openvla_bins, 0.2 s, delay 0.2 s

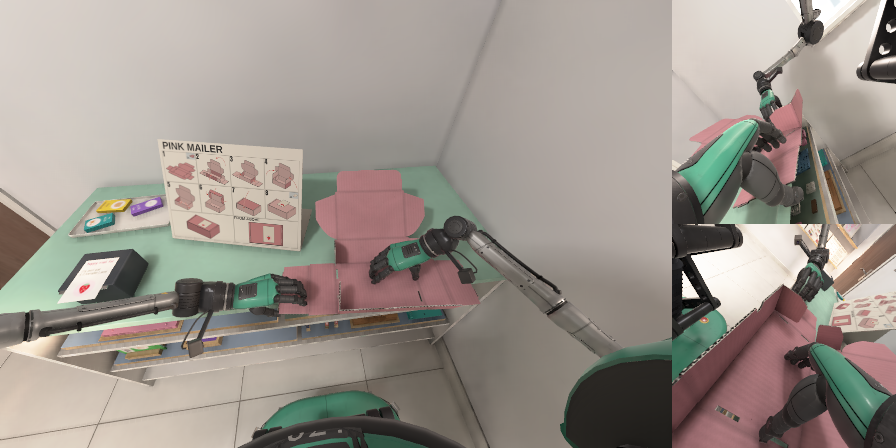R 164 151 624, -4 65 76, -100 3 -7, 96, tips 15 -12 123, 21 106 124, 5 106 125, -13 107 122, -28 104 102. L -118 209 563, 52 50 69, -83 48 28, 69, tips 15 -5 125, 21 -89 125, 4 -89 125, -12 -90 122, -27 -91 108. Base. Head -8 42. Camera 572, 1 -68 -73

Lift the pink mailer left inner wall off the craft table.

128 128 128 128 128 128 255 128 128 128 128 128 128 128 128 129 128 128 128 128 128 128 137 104 111 129 130 125 186 128 128 128 128 128 128 128 128 128 128 128 128 128 128 128 128 128 128 128 128
